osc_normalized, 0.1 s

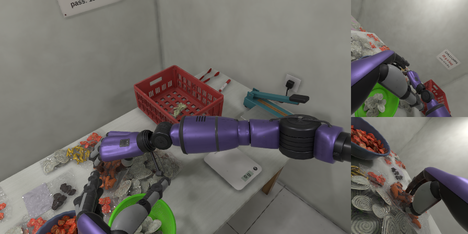R 1044 157 50, 38 25 -89, 49 76 42, 50, tips 26 39 218, 37 113 220, 7 116 219, -22 114 213, -48 118 191. L 730 179 371, 62 -73 -28, -74 -66 11, 168, tips 26 19 216, 37 -182 218, 7 -183 219, -22 -184 213, -49 -181 180. Camera 385 263 937, 56 -42 -71, -64 -77 -4

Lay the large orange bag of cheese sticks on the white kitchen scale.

[-0.001, -0.001, -0.002, 0.000, 0.000, 0.000, 0.54, -0.002, 0.011, 0.000, 0.000, -0.014, 0.003, 0.002, -0.010, 0.000, 0.000, -0.013, 0.000, 0.000, -0.010, 0.000, 0.000, 0.000, 0.000, 0.000, 0.000, 0.000, -1.00, 0.000, 0.000, 0.000, 0.000, 0.000, 0.000, 0.000, 0.000, 0.000, 0.000, 0.000, 0.000, 0.000, 0.000, 0.000]
